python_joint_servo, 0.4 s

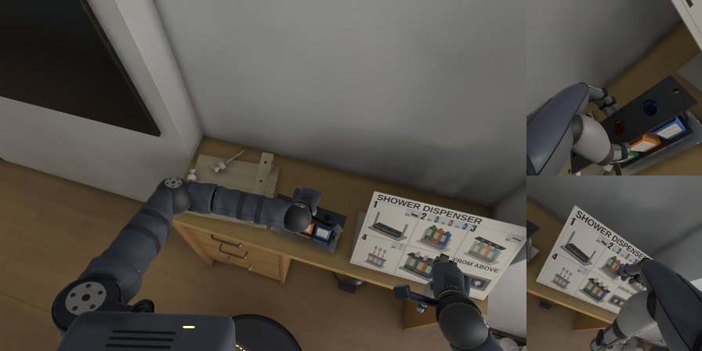R joints 81 92 -86 133 -121 60 -130, 430 -350 1143, 0 0 -100, 100 0 0, 96, tips 15 -12 123, 21 106 124, 4 106 125, -13 107 122, -28 104 102. L joints 64 14 -89 91 27 -82 85, 550 -20 990, 0 2 -100, -100 -6 0, 50, tips 15 -14 124, 24 -79 125, 7 -79 125, -10 -42 56, -22 -42 51. Torso joints 862. Base. Camera 157 -108 1995, 40 24 -89, 42 -90 -6
right.servo_j([1.411, 1.597, -1.508, 2.323, -2.116, 1.040, -2.264])
right.gripper.move(0.096)
right.move_thumb(0.015, -0.012, 0.123)
right.move_index(0.021, 0.106, 0.124)
right.move_middle(0.004, 0.106, 0.125)
right.move_ring(-0.013, 0.107, 0.122)
right.move_little(-0.028, 0.104, 0.102)
left.servo_j([1.115, 0.237, -1.551, 1.583, 0.480, -1.429, 1.490])
left.gripper.move(0.050)
left.move_thumb(0.015, -0.014, 0.124)
left.move_index(0.024, -0.079, 0.125)
left.move_middle(0.007, -0.079, 0.125)
left.move_ring(-0.010, -0.042, 0.056)
left.move_little(-0.022, -0.042, 0.051)
torso.move(0.862)
base.move(0.000, 0.000, 0.000)

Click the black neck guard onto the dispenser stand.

right.servo_j([1.411, 1.598, -1.508, 2.323, -2.116, 1.039, -2.265])
left.servo_j([1.099, 0.233, -1.558, 1.564, 0.463, -1.411, 1.493])
left.gripper.move(0.035)
left.move_thumb(0.016, -0.024, 0.124)
left.move_index(0.023, -0.075, 0.125)
left.move_middle(0.007, -0.074, 0.124)
left.move_ring(-0.011, -0.043, 0.056)
left.move_little(-0.021, -0.041, 0.052)
